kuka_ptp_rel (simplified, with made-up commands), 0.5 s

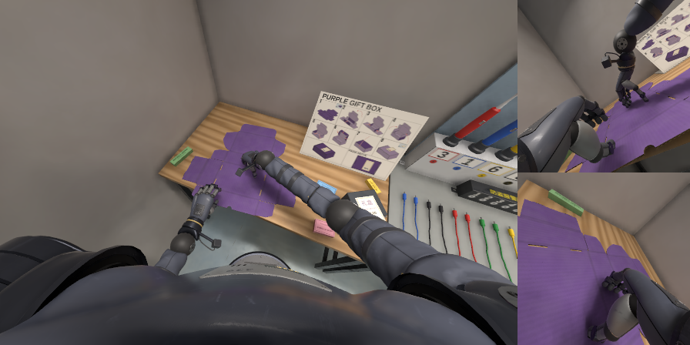R joints 36 0 -59 61 20 -45 18, 560 89 17, 2 2 -100, 81 59 3, 77, tips 14 0 124, 21 92 125, 4 92 125, -12 93 122, -28 94 107. L joints -35 14 -6 107 12 9 -4, 386 202 63, 67 -12 -73, -72 13 -68, 38, tips 15 -22 124, 21 -73 125, 4 -76 125, -12 -75 122, -28 -77 109. Torso joints 827. Base. Head 5 59. Camera 115 5 723, 52 5 -85, 9 -100 0

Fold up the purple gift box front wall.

R: PTP_REL {A1 -0.13, A2 0.16, A3 0.00, A4 0.42, A5 -0.17, A6 -0.13, A7 0.16}
R: GRIP(75.2)
L: PTP_REL {A1 3.84, A2 -1.77, A3 -4.95, A4 -12.94, A5 0.87, A6 15.09, A7 -3.00}
L: GRIP(40.5)
